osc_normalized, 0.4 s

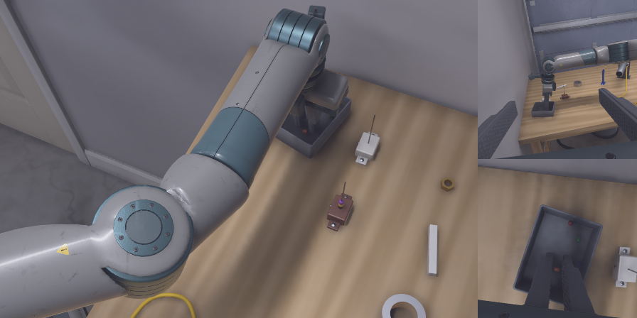R 830 -110 23, 18 11 -98, 55 -84 0, 15. L 519 241 356, 49 -85 -21, -87 -50 2, 128. Camera 489 -593 864, 21 48 -85, 88 -48 -6

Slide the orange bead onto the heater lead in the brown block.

[-0.006, -0.004, 0.235, -0.165, -0.050, 0.230, 0.77, -0.001, -0.002, 0.001, 0.000, 0.000, 0.000, -1.00]
